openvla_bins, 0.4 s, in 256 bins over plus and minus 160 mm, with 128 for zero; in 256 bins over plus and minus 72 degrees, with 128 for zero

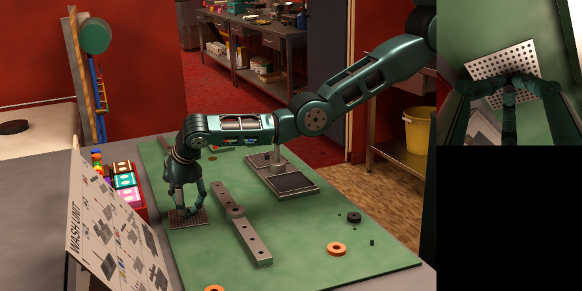R -79 168 1168, 9 93 37, 74 18 -64, 10, tips 0 -14 152, 11 6 152, -11 7 152. Base. Camera 1487, -9 -93 -37

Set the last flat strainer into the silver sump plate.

127 114 122 128 128 128 0 128 128 128 128 128 128 128 128 128 128 128 128
